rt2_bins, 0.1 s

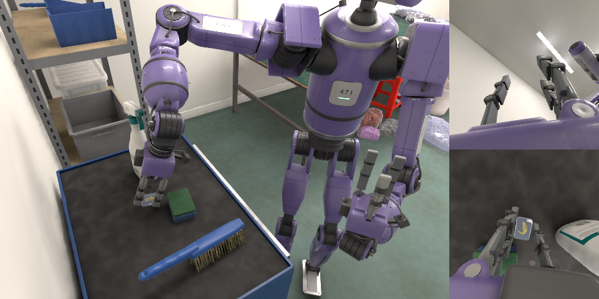R 460 -535 34, 15 -31 -94, -90 -44 0, 36. L 468 48 261, -1 -3 100, -98 18 0, 64. Camera 1006 -160 680, -77 -20 -61, -25 97 0

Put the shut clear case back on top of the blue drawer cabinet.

0 128 129 127 128 128 128 194 128 128 128 128 128 128 127
